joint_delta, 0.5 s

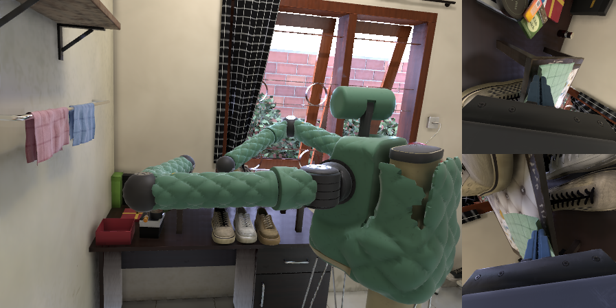R joints 104 11 -109 109 64 -100 42, 726 83 979, 58 -40 -71, -59 40 -70, 2. L joints 87 60 -91 114 68 -46 -63, 828 233 979, 58 -40 -71, 59 -40 70, 2. Torso joints 629. Base. Camera -438 1146 1457, 71 -68 -19, -69 -72 6

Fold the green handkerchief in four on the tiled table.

R499491506507506489512499 L499515502515500499499498 B500500500
